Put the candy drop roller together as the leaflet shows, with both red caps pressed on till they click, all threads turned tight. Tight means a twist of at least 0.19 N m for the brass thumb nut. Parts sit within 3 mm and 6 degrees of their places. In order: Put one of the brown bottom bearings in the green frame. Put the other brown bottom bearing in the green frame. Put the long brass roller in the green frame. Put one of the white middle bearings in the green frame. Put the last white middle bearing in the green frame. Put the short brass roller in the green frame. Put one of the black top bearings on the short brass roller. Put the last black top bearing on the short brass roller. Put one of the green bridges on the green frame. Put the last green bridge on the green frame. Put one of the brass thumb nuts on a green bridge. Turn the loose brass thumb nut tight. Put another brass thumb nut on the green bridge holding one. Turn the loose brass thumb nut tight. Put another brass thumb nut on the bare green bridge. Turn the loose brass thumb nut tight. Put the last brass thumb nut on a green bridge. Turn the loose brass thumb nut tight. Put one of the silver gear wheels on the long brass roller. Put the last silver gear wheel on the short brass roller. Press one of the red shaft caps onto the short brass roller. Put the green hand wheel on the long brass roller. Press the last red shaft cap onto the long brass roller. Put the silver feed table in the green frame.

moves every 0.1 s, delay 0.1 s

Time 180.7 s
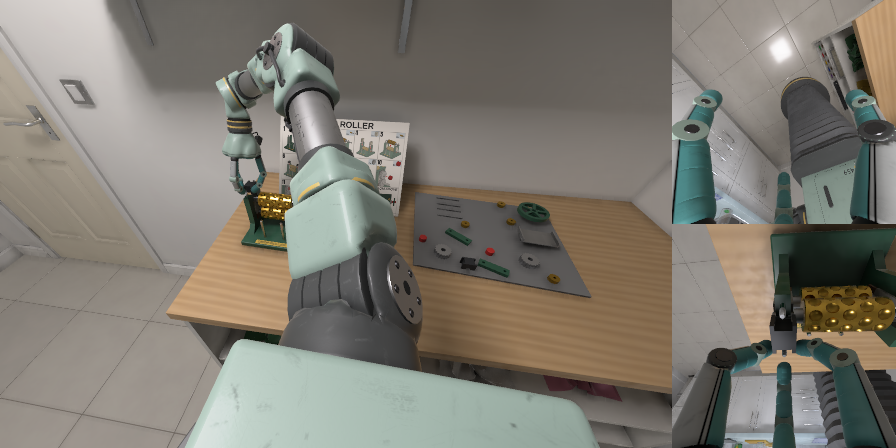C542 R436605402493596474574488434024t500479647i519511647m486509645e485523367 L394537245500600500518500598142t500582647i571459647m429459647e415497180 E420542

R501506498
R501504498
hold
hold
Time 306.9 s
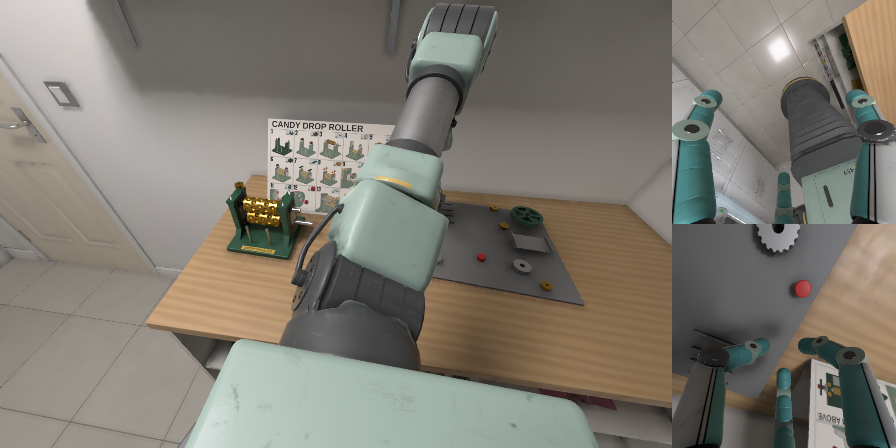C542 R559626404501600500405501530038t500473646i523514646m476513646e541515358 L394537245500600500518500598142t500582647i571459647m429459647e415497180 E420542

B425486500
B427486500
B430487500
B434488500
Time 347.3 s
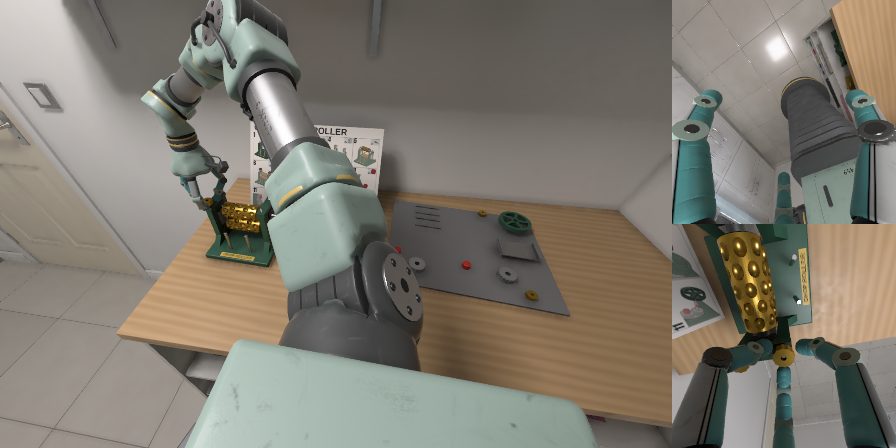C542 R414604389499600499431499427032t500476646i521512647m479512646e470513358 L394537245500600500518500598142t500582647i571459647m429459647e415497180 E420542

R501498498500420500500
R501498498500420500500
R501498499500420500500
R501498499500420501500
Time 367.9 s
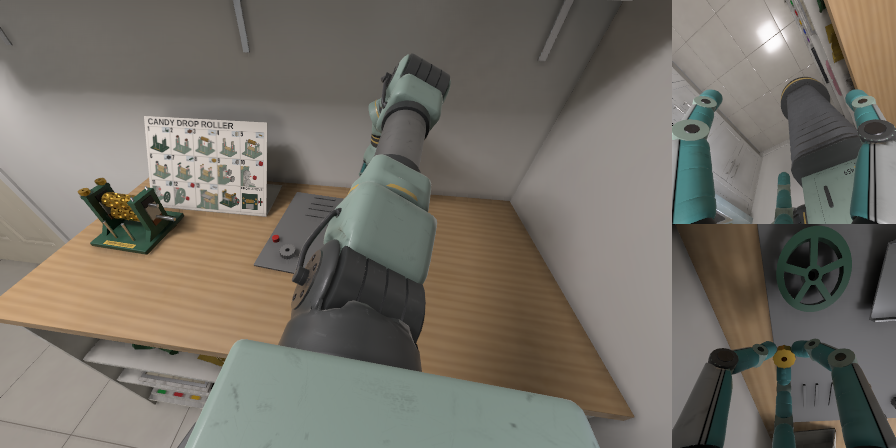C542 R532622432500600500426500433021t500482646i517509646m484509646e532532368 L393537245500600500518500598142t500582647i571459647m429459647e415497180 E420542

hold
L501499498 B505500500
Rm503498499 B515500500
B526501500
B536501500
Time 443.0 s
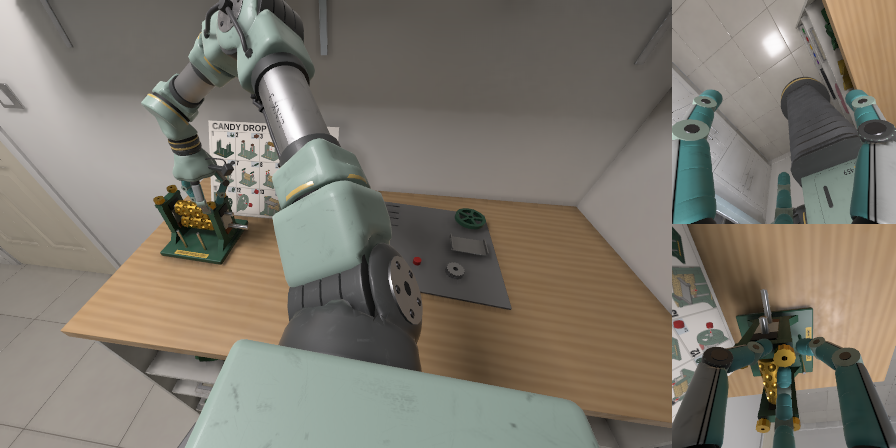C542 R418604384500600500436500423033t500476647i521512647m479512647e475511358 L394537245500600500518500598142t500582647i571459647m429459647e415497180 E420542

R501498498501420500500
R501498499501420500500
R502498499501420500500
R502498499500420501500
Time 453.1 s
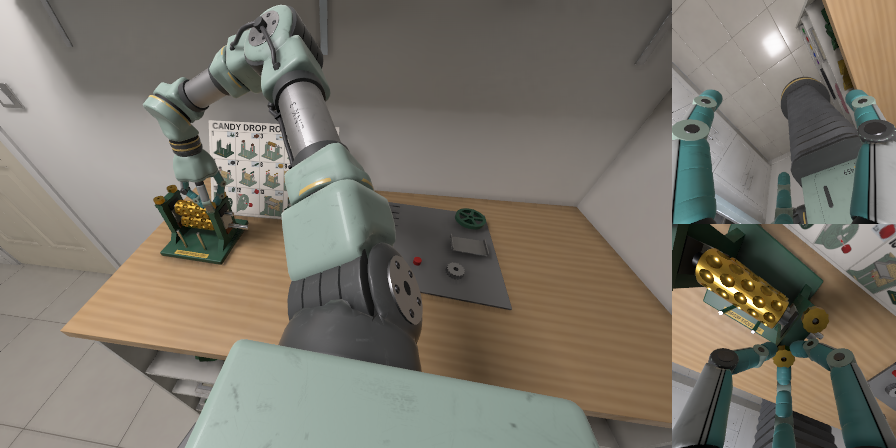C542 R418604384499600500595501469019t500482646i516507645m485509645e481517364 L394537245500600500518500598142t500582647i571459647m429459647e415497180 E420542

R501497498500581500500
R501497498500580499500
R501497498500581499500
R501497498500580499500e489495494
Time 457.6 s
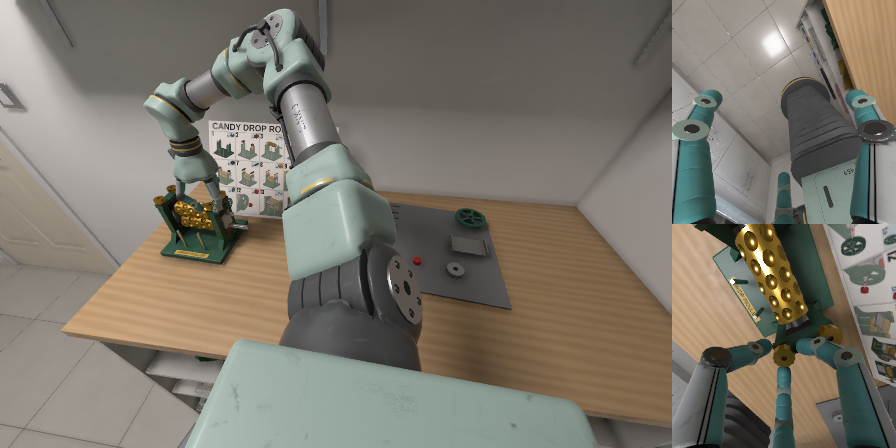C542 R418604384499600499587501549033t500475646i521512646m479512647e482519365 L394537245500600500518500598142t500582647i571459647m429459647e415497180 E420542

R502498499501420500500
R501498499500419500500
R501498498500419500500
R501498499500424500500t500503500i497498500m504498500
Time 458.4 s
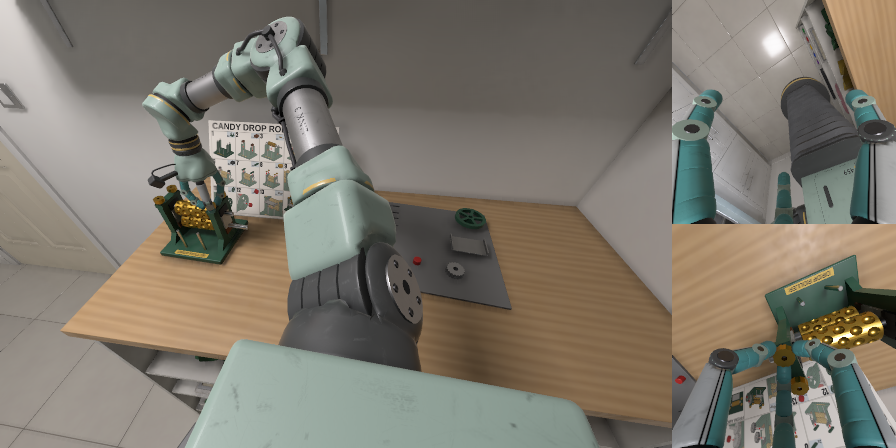C542 R418604384500600499451501587022t500481647i517510647m483509647e482521366 L394537245500600500518500598142t500582647i571459647m429459647e415497180 E420542

R501498499t500520489i475485483m527485482
Rt500515492i480488488m522489487
Rm521490488
hold
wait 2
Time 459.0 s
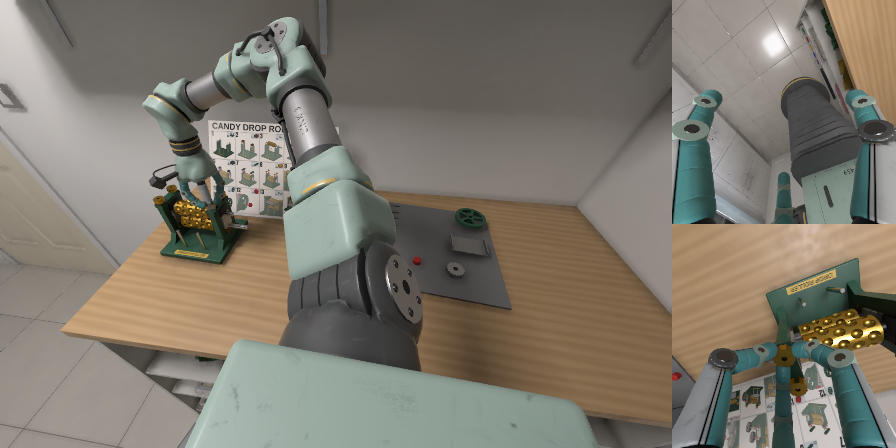C542 R418604384500600499450501586019t500483645i515509645m485507646e482521366 L394537245500600500518500598142t500582647i571459647m429459647e415497180 E420542

R501496498
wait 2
R501496499500501500500t500517491i478486485m524489485
R501496499500506500500t500520489i475485482m527488482
R501496498500526500500t500522488i472483480m529487480e497503501
R501496498501548500500t500522487
R500496498501567500500
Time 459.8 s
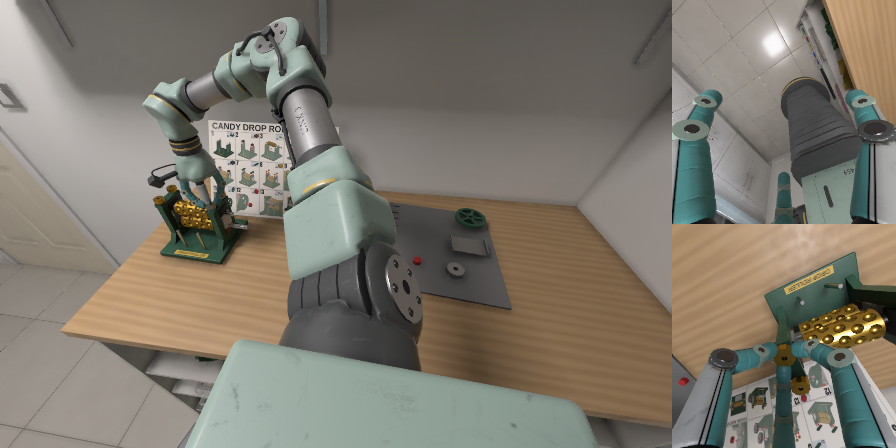C542 R418604384500600499462501592018t500483645i516508645m486508645e482521366 L394537245500600500518500598142t500582647i571459647m429459647e415497180 E420542

R500496498500575500500m528486480
R500496499500577500500
R500496499500578500500
R500496499500578500500e496498498
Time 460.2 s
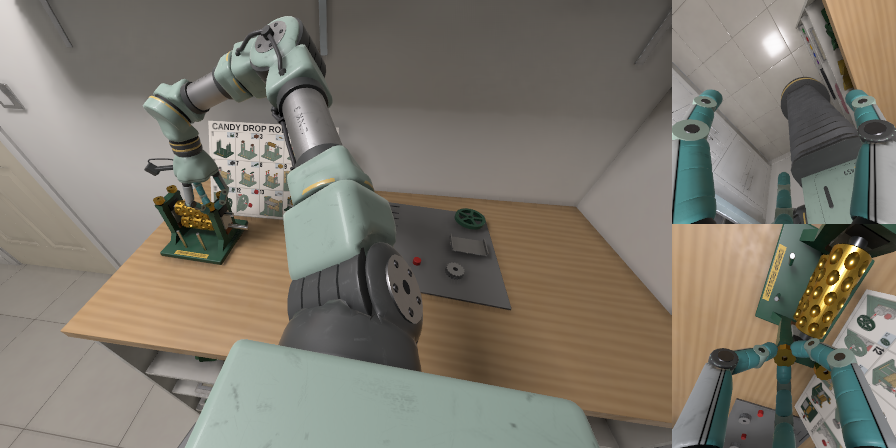C542 R418605384500600499540501592018t500483645i516508645m486508645e482521366 L394537245500600500518500598142t500582647i571459647m429459647e415497180 E420542

R500496499501578500500
R501496500501578500500
R501496500501578500500
R501496500500579500500
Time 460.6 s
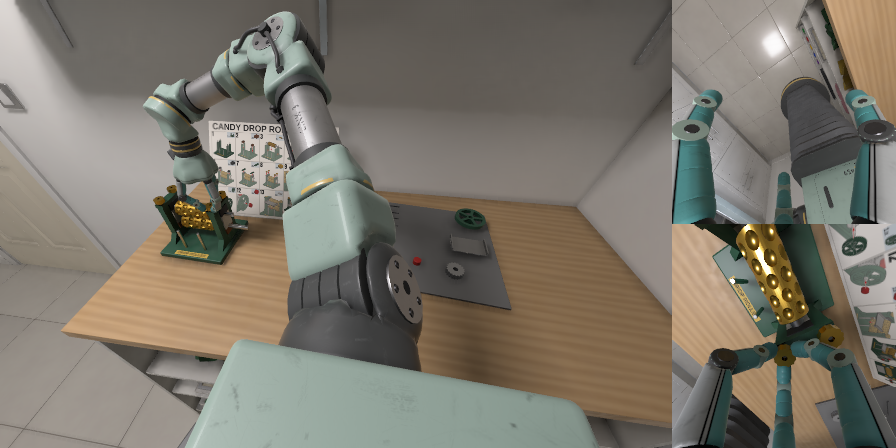C542 R418605384499600499596501529018t500483645i516508645m486508645e482520365 L394537245500600500518500598142t500582647i571459647m429459647e415497180 E420542

R501496500500579500500
R501496500500579500500
R502496500500578500500e493496496
R502496500500578500500e493497496
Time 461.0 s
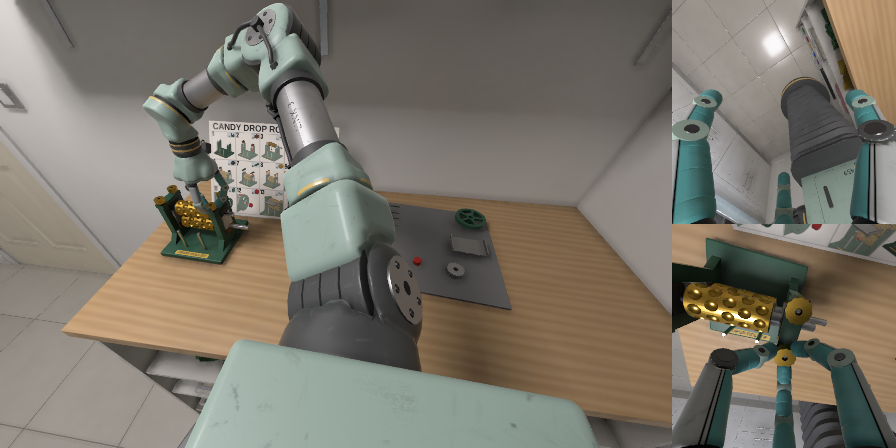C542 R418605384499600500584500446018t500483645i516508646m486508645e481518364 L394537245500600500518500598142t500582647i571459647m429459647e415497180 E420542

R502496499500578500500t500521488i471484479e492496495
R502496499500578499500e490494493
R502496499500578499500e489494493
R502496499500578499500
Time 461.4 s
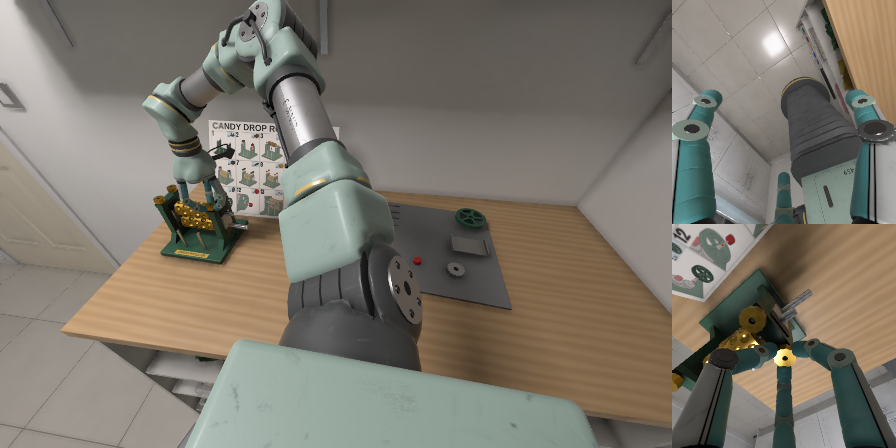C542 R418604384500600500514500401018t500483645i516508645m486508645e480515362 L394537245500600500518500598142t500582647i571459647m429459647e416497180 E420542

R502496498500577500500
R502496498500568500500
R502496498500558500500
R502496498500549500500
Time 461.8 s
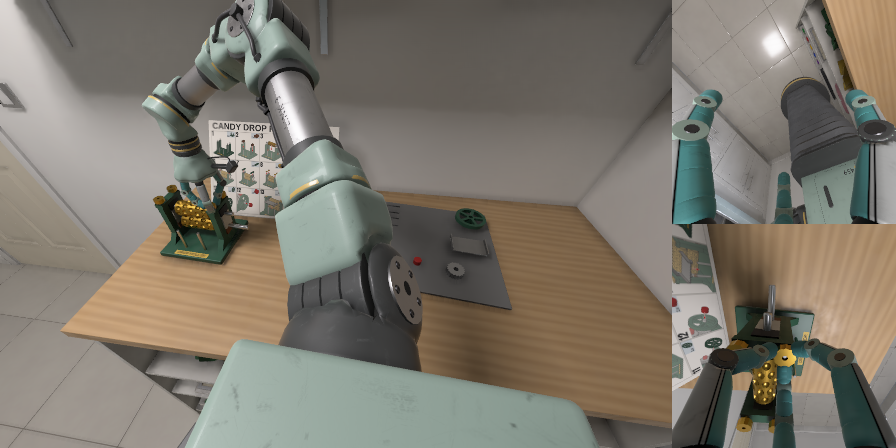C542 R418605384500600500437500422018t500483645i516508645m486508645e477513360 L394537245500600500518500598142t500582647i571459647m429459647e416497180 E420542

R502496498500545500500t500519490i473486482m525487484
R502496498500544500500t500514493i478490487m519490489
R502496498500543500500
R501496498500543500500m520490488
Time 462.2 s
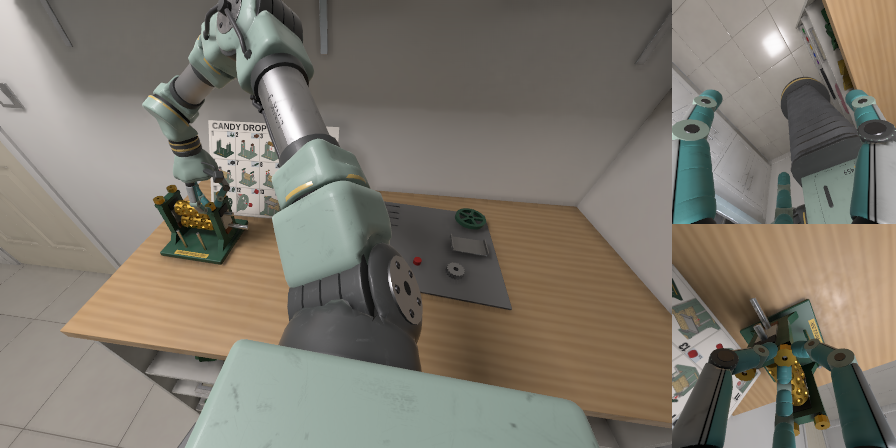C542 R418605384500600499407500463019t500483645i516509646m486508646e475511358 L394537245500600500518500598142t500582647i571459647m429459647e415497180 E420542

R501496498500543499500e490499495
R501496498500544500500
R501496498500544500500
R501496498500544500500
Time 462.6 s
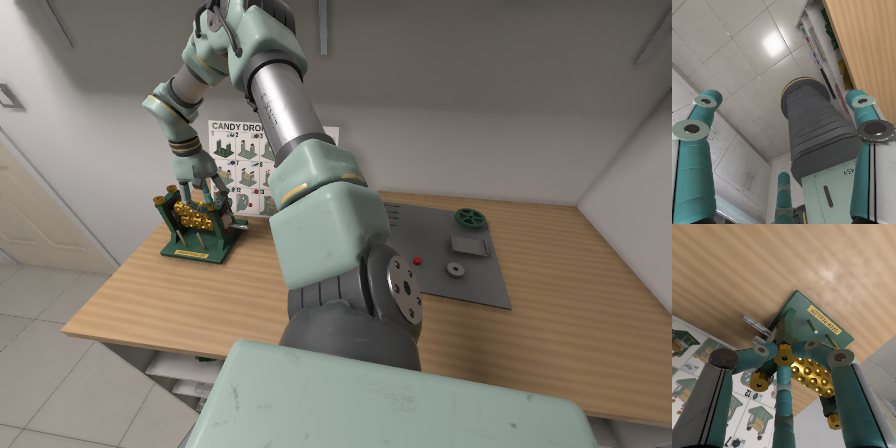C542 R418605384500600499401500511019t500483645i516509646m486508646e473509356 L394537245500600500518500598142t500582647i571459647m429459647e415497180 E420542

R501496498500541500500
R501496498500530500500
hold
hold
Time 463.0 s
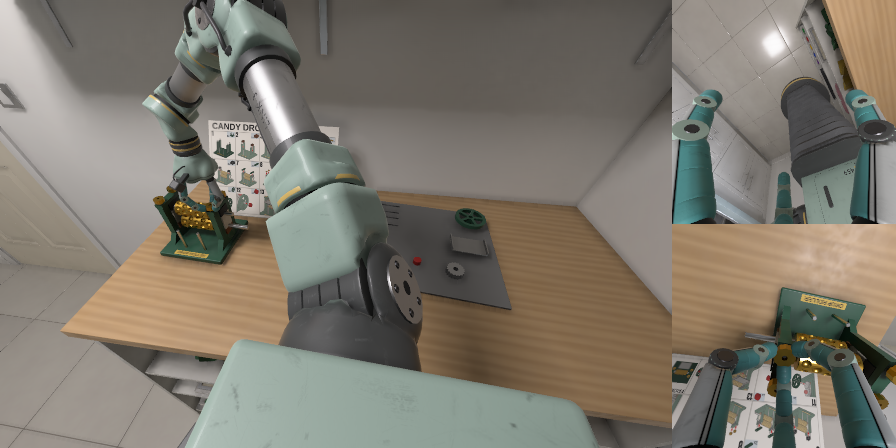C542 R418605384500600499414501552019t500483645i516509646m486508646e470507354 L394537245500600500518500598142t500582647i571459647m429459647e415497180 E420542

Rt500517491i476488484m523489485
Rt500520489i473486482m526487483
Rt500522488i471485479m528486480
Rt500511494i484492491m515492491
R500496498500499500500t500499500i499500500m500500501
R500496498500498500500t500498500i501501500m499501500
R501496498500497500500t500498500i502502500m498502500
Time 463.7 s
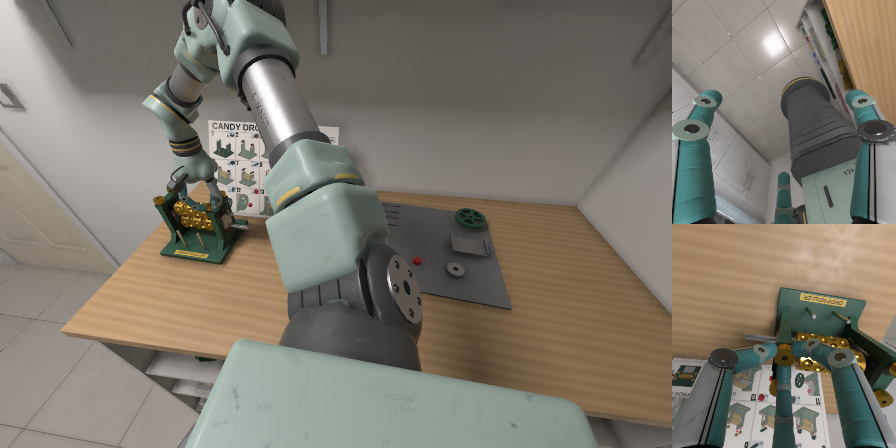C542 R418604384500600499415501552020t500482645i516509646m485508646e470507354 L394537245500600500518500598142t500582647i571459647m429459647e415497180 E420542

R501498498500484500500t500498500i503502500m498502499
R502498498500462500500
R502499499500440500500
R502499499500426500500
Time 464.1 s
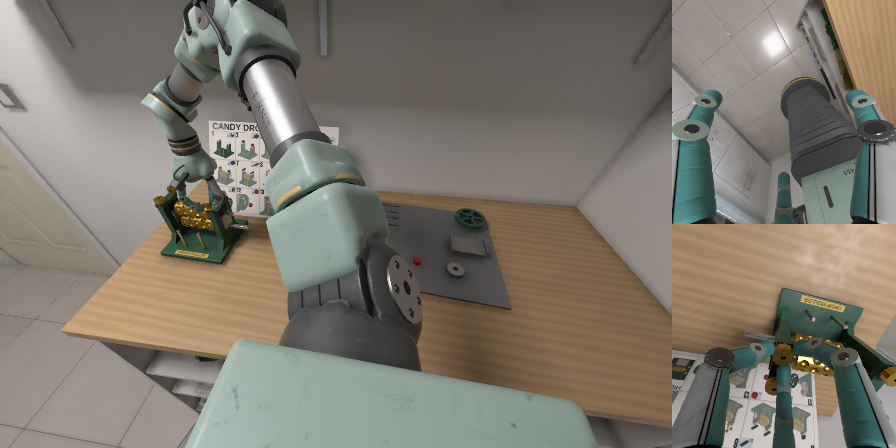C542 R418604384500600499408501539027t500479646i519511646m482510646e471508355 L394537245500600500518500598142t500582647i571459647m429459647e415497181 E420542

R502499499500421501500m498501500
R501499499501420501500t500499500i501501500
R501498498501420501500t500498500m497501500
R501498498501420500500
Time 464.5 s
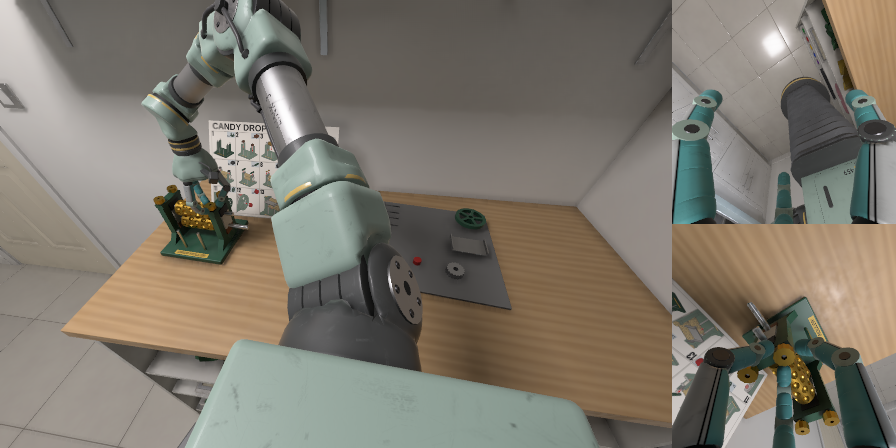C542 R418604384500600499409500458029t500478646i520511646m481511646e475511358 L394537246500600500518500598142t500582647i571459647m429459647e415497180 E420542

R501498498501420500500t500498501m499501501e506513510
R501498498500420500500
R501499499500420500500
R502499499500420500500
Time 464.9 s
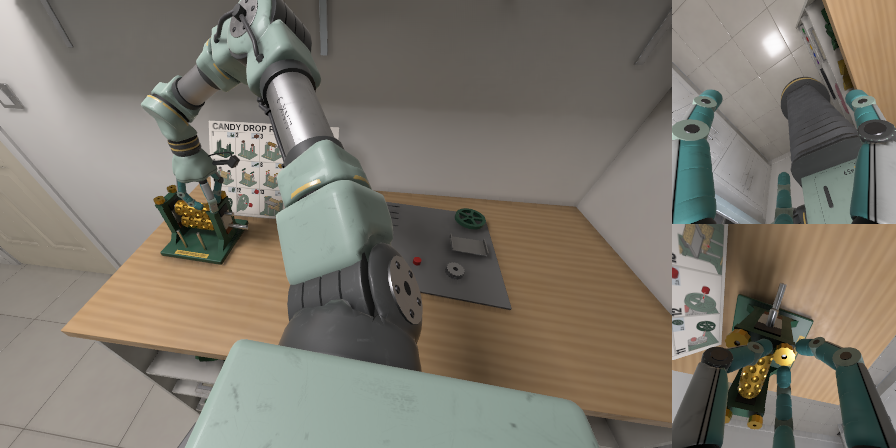C542 R418604384500600500475500403032t500476647i521512646m479512647e478514361 L394537245500600500518500598142t500582647i571459647m429459647e415497180 E420542

R502499499501420500500
R502498498500420501500
R501498498500434501500t500509500i493496501m508495500
R501498498500459500500t500503499i497499499m504498498
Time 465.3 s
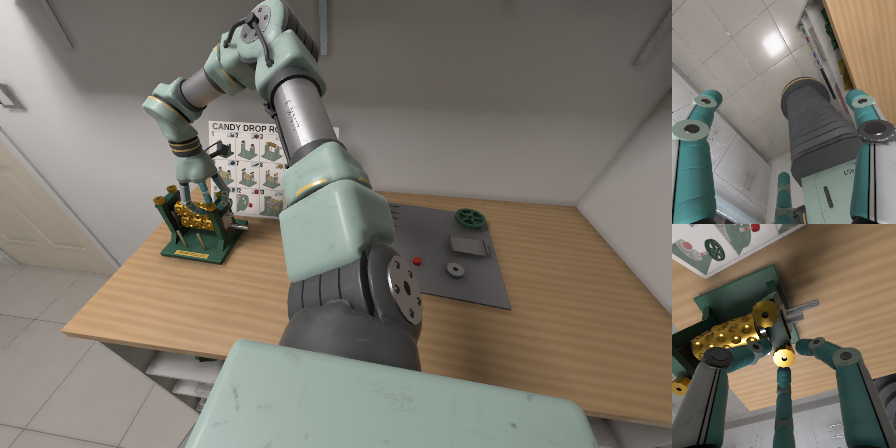C542 R418604384500600500560500420033t500476647i521512646m479512647e480517363 L394537245500600500518500598142t500582647i571459647m429459647e415497180 E420542

Rt500511495i487492494m514492493
Rt500501500i495497500m501499500
Rt500503499i497498499m503498499
Rt500511496i486492493m515492493
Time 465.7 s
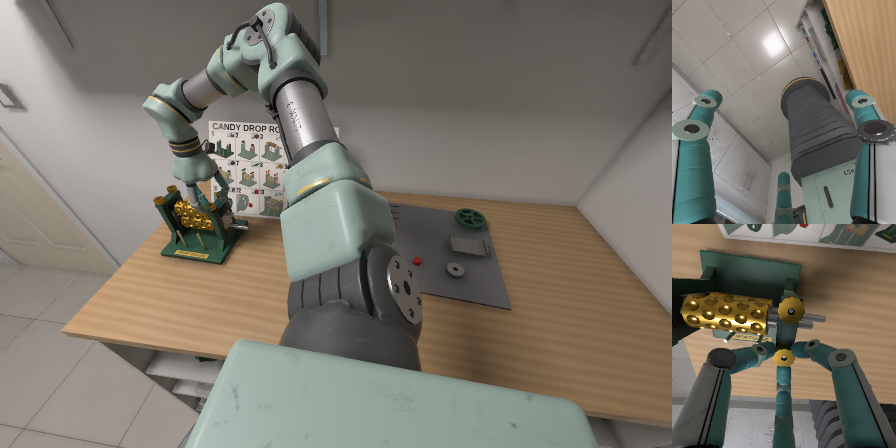C542 R418605384500600500584500446021t500481646i516509646m484509646e480517364 L394537245500600500518500598142t500582647i571459647m429459647e415497180 E420542

Rt500519490i478487484m524487484
R501498499t500517492i480488487m521488487
Rt500516492m520489487
R502497499500501501500t500515492
R502497499500504501500
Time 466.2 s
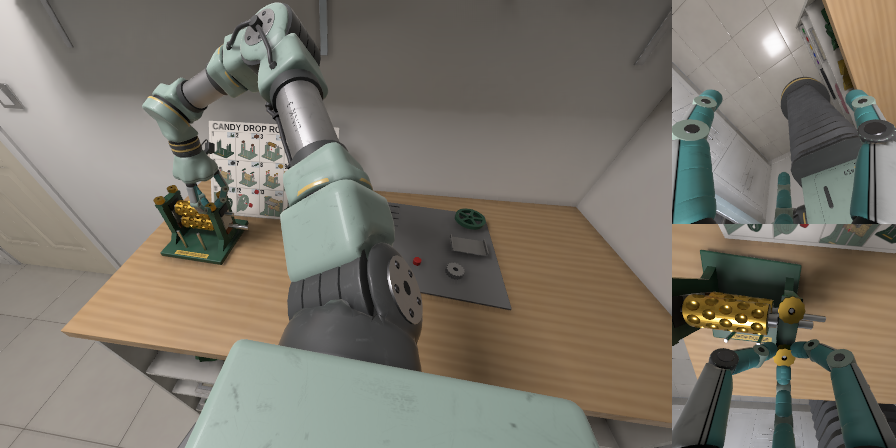C542 R418605384500600500584500446019t500482646i515509646m485508645e480517364 L394537245500600500518500598142t500582647i571459647m429459647e415497180 E420542

R502497499500516500500
R501497499500530500500
R501497499500541500500t500517491i478489486m522489486
R501497499500545500500t500519490i475488484m524486484e494500498
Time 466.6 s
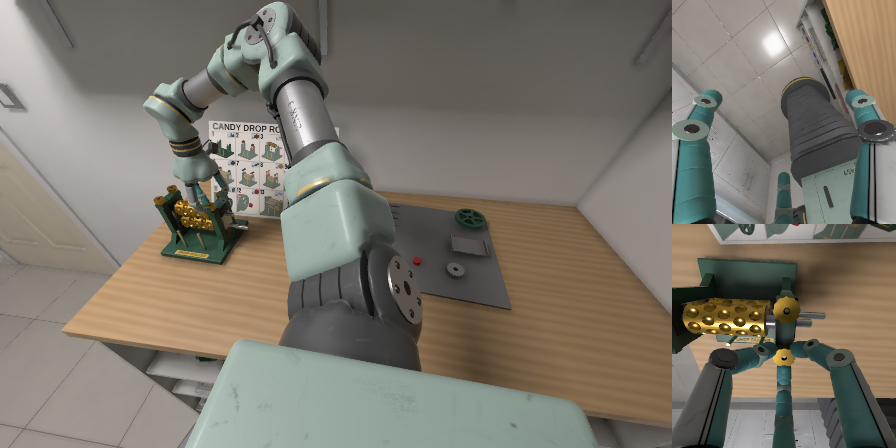C542 R418605384499600500576500435019t500482646i516508646m485509645e481517363 L394537245500600500518500598142t500582647i571459647m429459647e415497180 E420542

R501497498500546500500t500515492i478492487m518486487
R501497498500546500500t500514493i477494488m517484488
R501497498500547500500i477496487m516482487
R501497498500547500500t500515492i475495486m518481486
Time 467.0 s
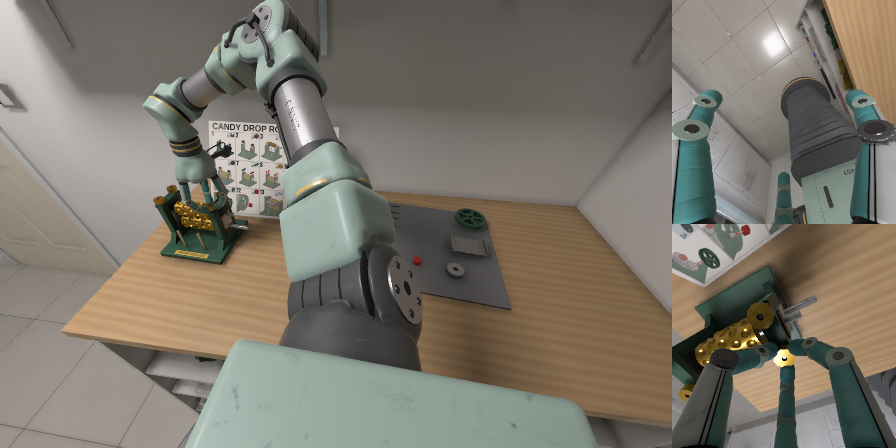C542 R418604384499600500535500406018t500484645i516505645m487512645e480516363 L394537245500600500518500598142t500582647i571459647m429459647e415497180 E420542

R501497498500547500500t500517491i472494484m520479484
R501497498500547499500t500519489i469494481m522477481
R501497498500547499500t500520488i468495480m523475479
R501497498500545500500i467497480m522474479
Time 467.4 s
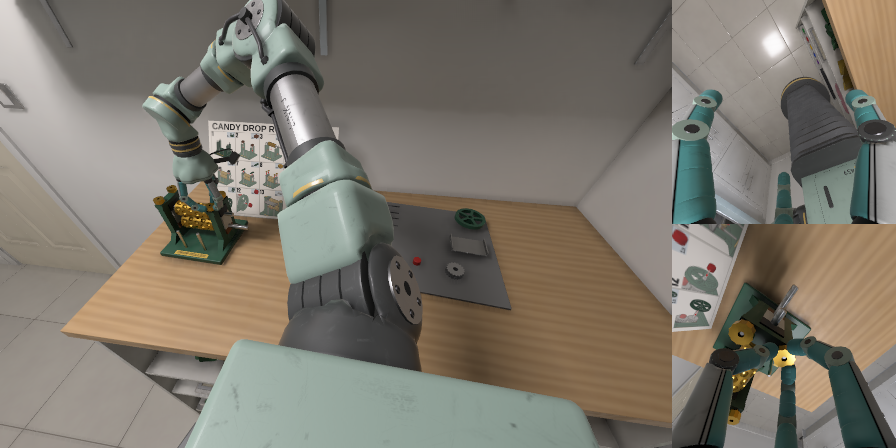C542 R418605384500600500485500401018t500484645i516503645m488514645e478514361 L394537245500600500518500598142t500582647i571459647m429459647e415497180 E420542

R501497498500537500500i466498480m520472479
R500496498500528500500i466500480m519470479
R501498498500492500500
Ri465502480m517468479
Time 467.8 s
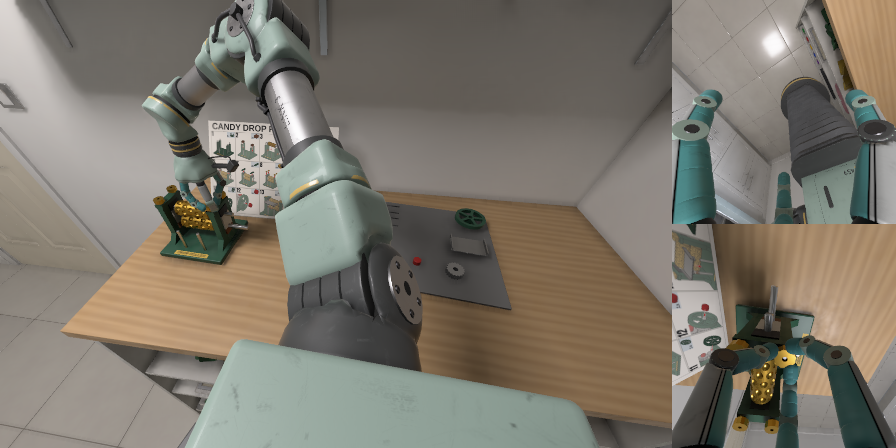C542 R418605384500600500445500417018t500484645i517501644m490515645e477513360 L394537245500600500518500598142t500582647i571459647m429459647e415497180 E420542

Rt501520489i465503480m517467479
hold
Rt501520488i466503480
Rt501513494i477500489m515480488
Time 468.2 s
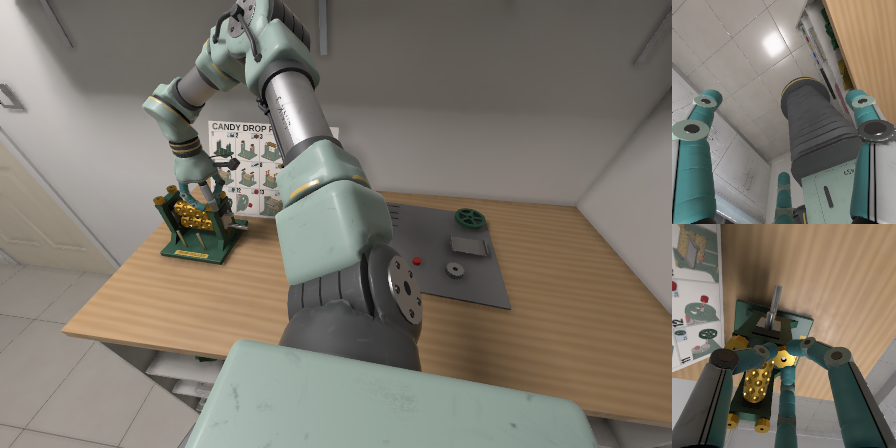C542 R418605384500600500457500410018t500484645i515503645m487513645e477513361 L394537245500600500518500598142t500582647i571459647m429459647e415497180 E420542

Rt500502499i496500499m503496499
Rt500499500i501500500m499500500
Rt500498500i502502500m498501500
Rt500497500i502503500m496501500
Rt500495500i503505500m495501500
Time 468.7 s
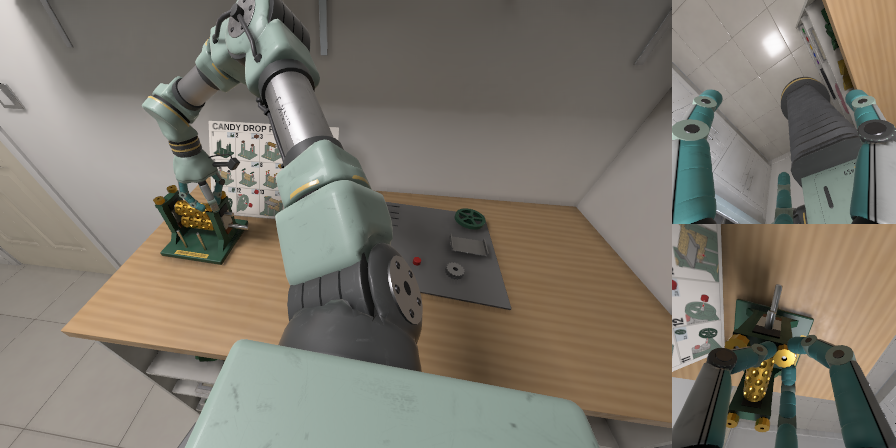C542 R418605384500600500457500410023t500481645i519503645m486515646e477513361 L394537245500600500518500598142t500582647i571459647m429459647e415497180 E420542

Rt500494501i504507501m494500501
Ri503509501m494499501
Ri502506501m496498501
hold
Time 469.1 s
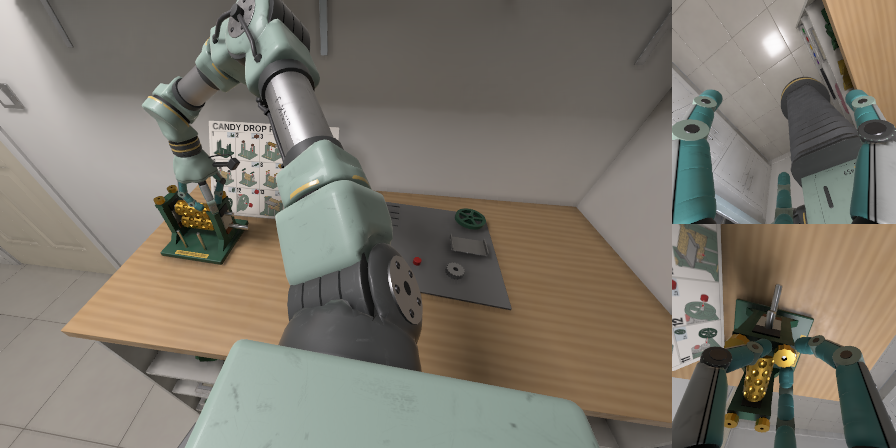C542 R418605384500600500457500410034t500475646i522511646m480514646e477513360 L394537245500600500518500598142t500582647i571459647m429459647e415497180 E420542

R502496499t500499500m498499500
R502491499
R501485499
R501480498
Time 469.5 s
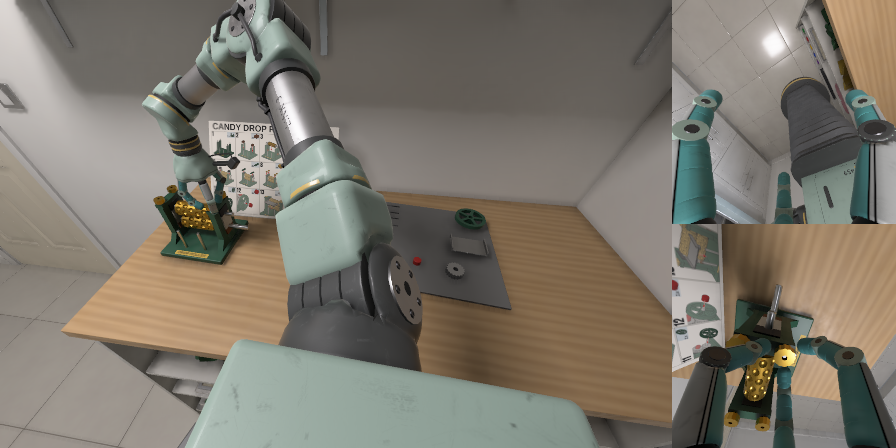C542 R418604384500600500457500410036t500474646i523513646m478513647e477513360 L394537245500600500518500598142t500582647i571459647m429459647e415497180 E420542

R501477498t500493500i506504500m494504500
R501475498t500487500i511506500m489506500
R501478498
R501484499
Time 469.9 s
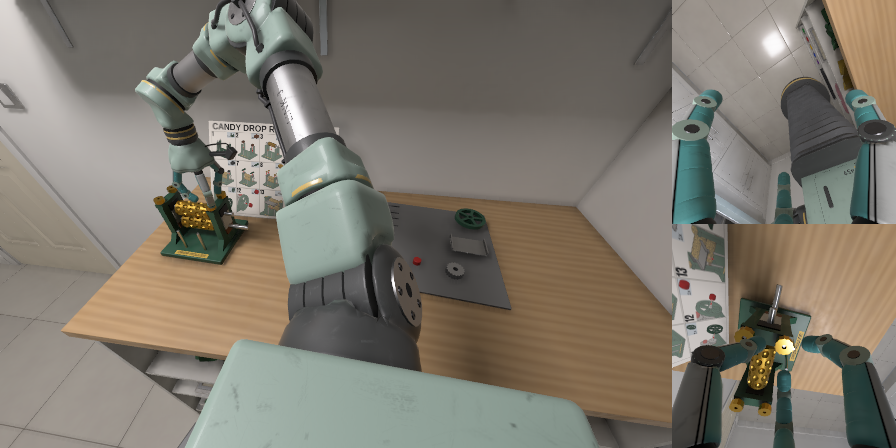C542 R418597384500600500457500410052t500465646i529517646m471517647e478510359 L394537245500600500518500598142t500582647i571459647m429459647e415497180 E420542

Ri502502500
hold
hold
hold
hold
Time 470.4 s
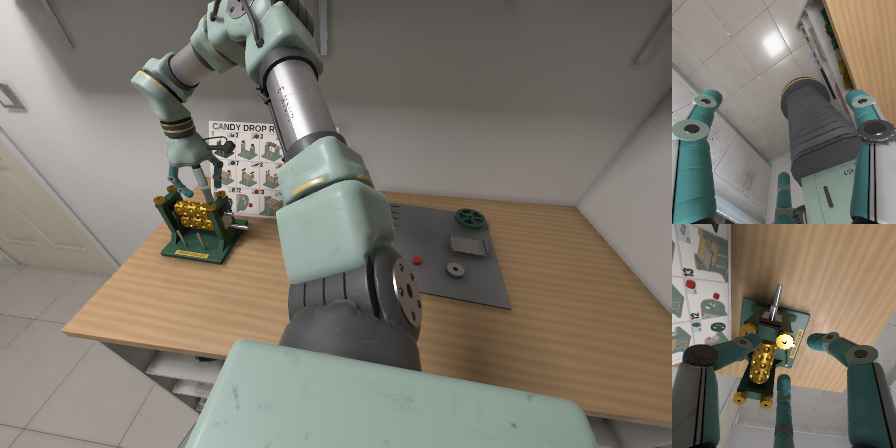C542 R418594384500600500457500410061t500461646i533519646m467519647e479508358 L394537245500600500518500598142t500582647i571459647m429459647e415497180 E420542

hold
R502499498
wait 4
R502498499
R506498502501502499500
R511496506501504499500
R519495511502506498500
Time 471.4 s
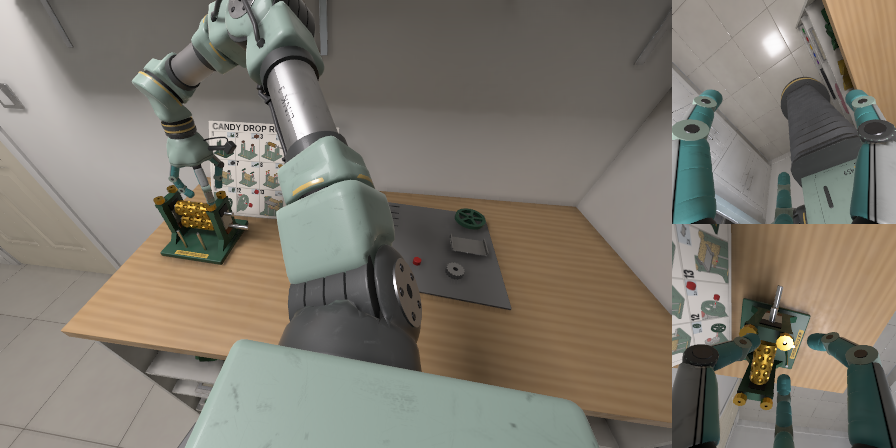C542 R419595385501600500456501410061t500461646i533519646m467519647e479508358 L394537245500600500518500598142t500582647i571459647m429459647e415497180 E420542

R527493515503509497500
R536493519503512495500e514498503
R544492523504515494500e518498504
R551492526504517493500e522499505
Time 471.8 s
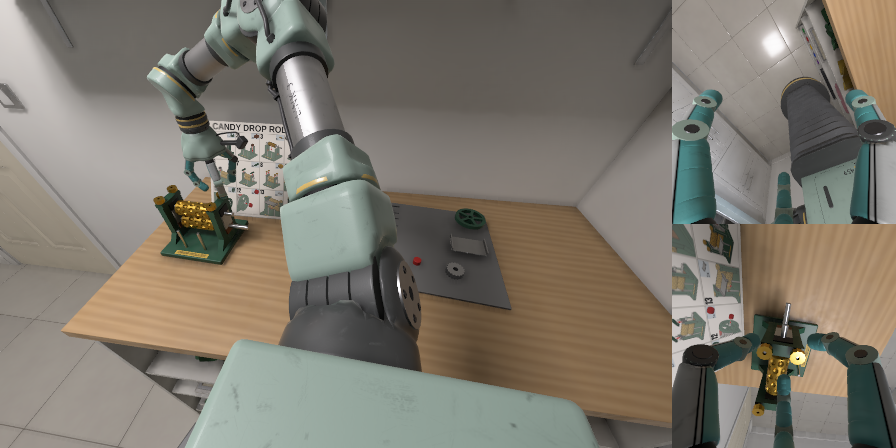C542 R427593390504600503447505415061t500461646i533519646m467519647e483507359 L394537245500600500518500598142t500582647i571459647m429459647e415497180 E420542

R559493527504520492500e525498504
R567494527504522491500e528498504
R574495525504525491500e531499504
R580498523504526490500e534501504
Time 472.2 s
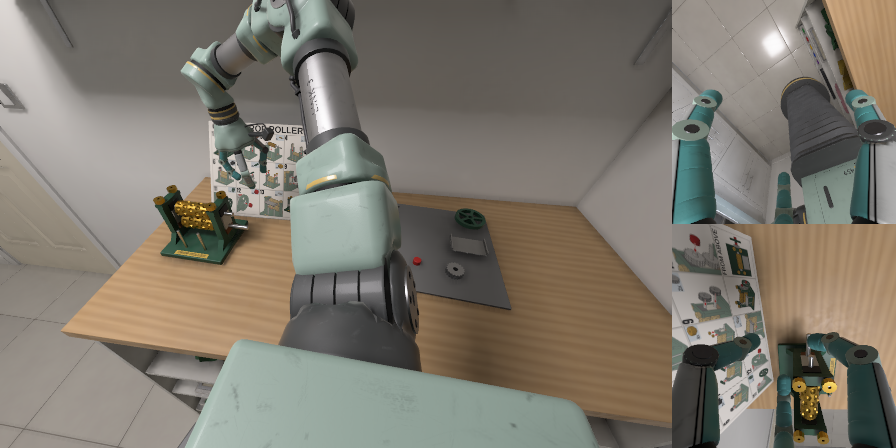C542 R446591400513599505431513429061t500461646i533519646m467519647e492506360 L394537245500600500518500598142t500582647i571459647m429459647e415497180 E420542

R585501519503528489500e536503504
R589504514502529488500e537506505
R592508508501531487500e538509505
R593513502501531486500e539512505
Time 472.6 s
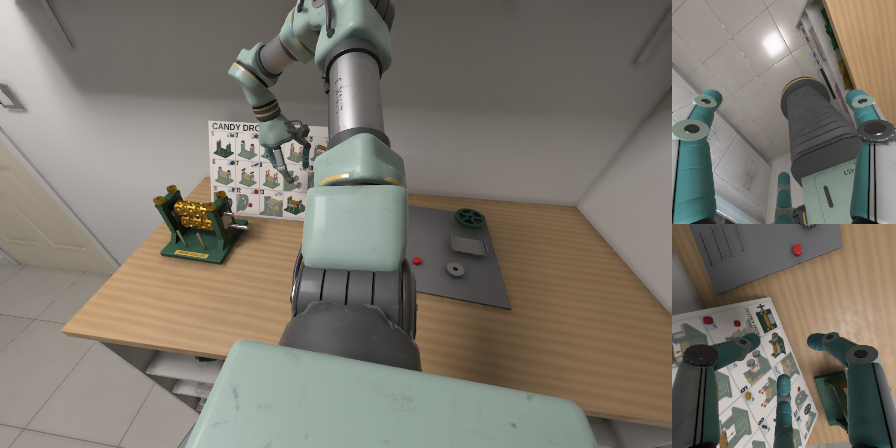C542 R473592406526597502414523454061t500461646i533519646m467519647e505506361 L394537245500600500518500598142t500582647i571459647m429459647e415497180 E420542

R592517495500531485500e539516505
R590521489499531484500e538520505
R586525482498530484500e536523505
R581528477498529483500e534526505
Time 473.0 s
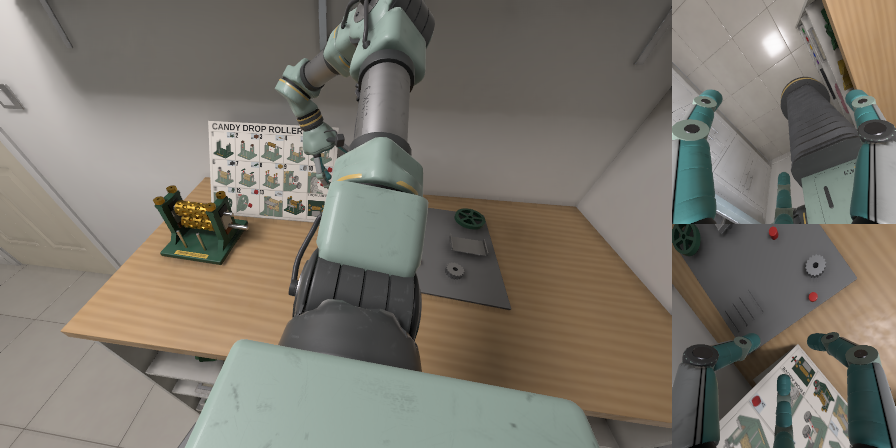C542 R502598405539592490408537485061t500461646i533519646m467519647e519510362 L394537245500600500518500598142t500582647i571459647m429459647e415497180 E420542

R575530472497527483500e532527505
R569530468497525482500e530529505
R562531465496523482500e526531505
R555530463496521482500e523532505
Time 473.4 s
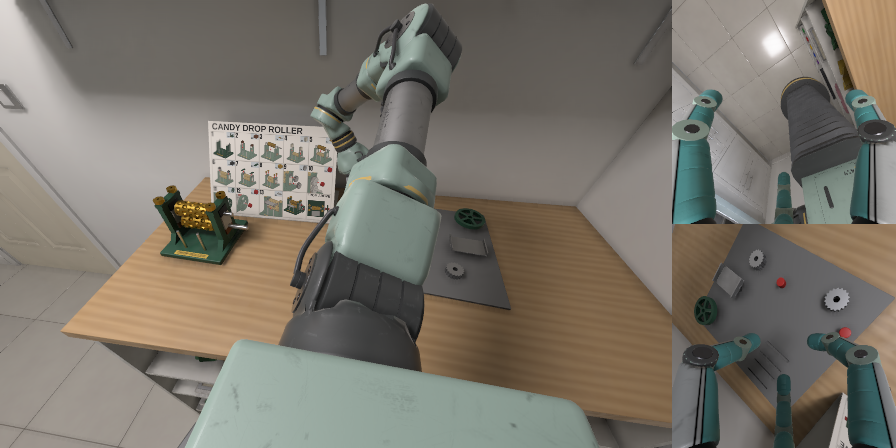C542 R527608396550583474416553510061t500461646i533519646m467519647e531518363 L393537245500600500518500598142t500582647i571459647m429459647e414497180 E420542

R548529463496518482500e519533505
R542527464496516482500e516531504
R536525465496514483500e513531504
R530522467497512484500e510529504
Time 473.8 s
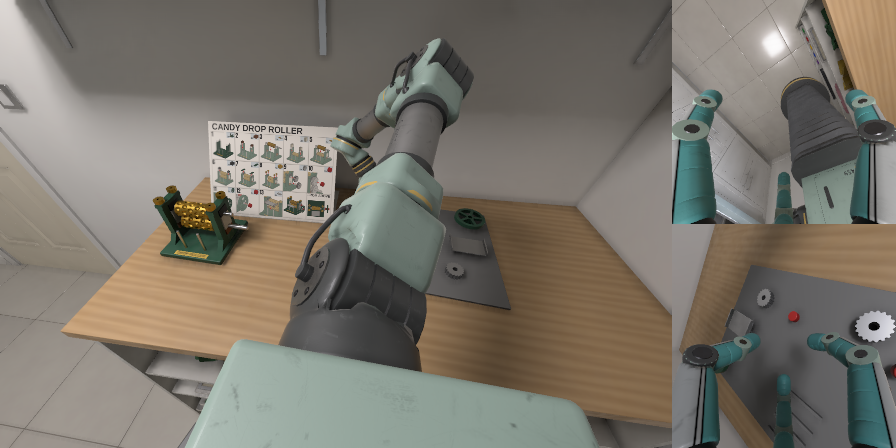C542 R542617385558571459432569523061t500461646i533519646m467519647e538527364 L393537245500600500518500598142t500582647i571459647m429459647e414497180 E420542

R525519470498510485500e508528504
R521517473498508486500e506524503
R518515476498506487500e504523503
R515512478499505488500e502520503
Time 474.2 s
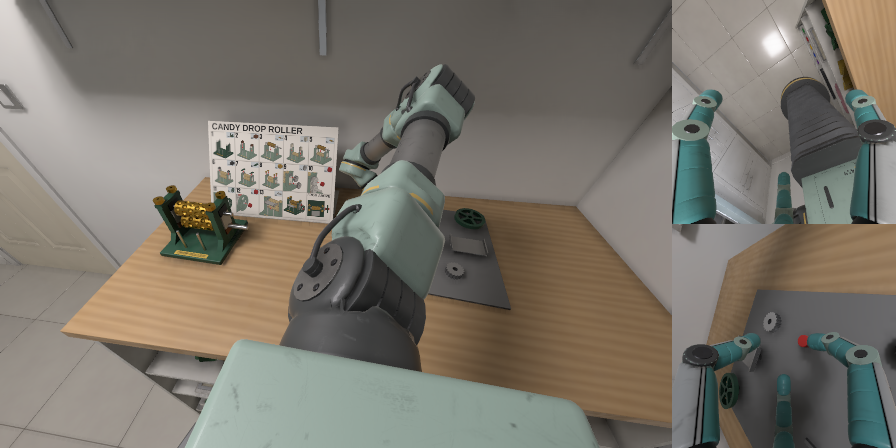C542 R551623375564559451448580528061t500461646i533519646m467519647e542536365 L393537245500600500518500598142t500582647i571459647m429459647e414497180 E420542

R512510482499504490500e500517503
R509507485500503492500e499514503
R507505488499502494500e499510502
R505503491500501495500e499509502
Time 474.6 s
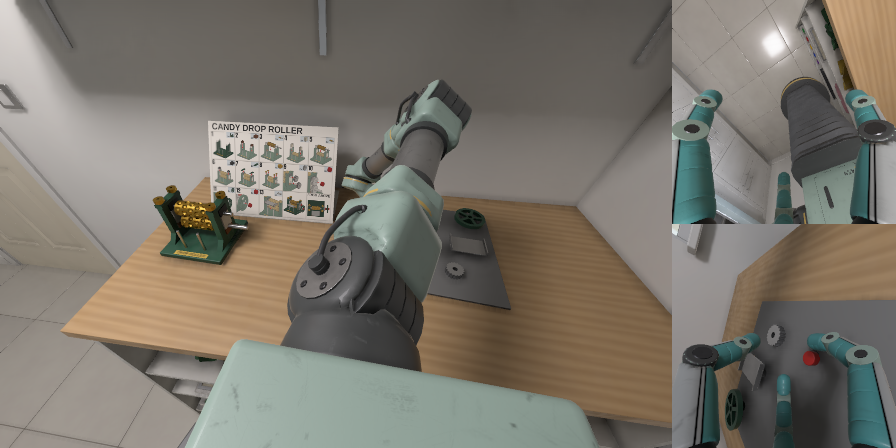C542 R554627369568551447458586529061t500461646i533519646m467519647e543541366 L393537245500600500518500598142t500582647i571459647m429459647e414497180 E420542

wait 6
R501499499
hold
hold
R500499499 B501500500
B507500500
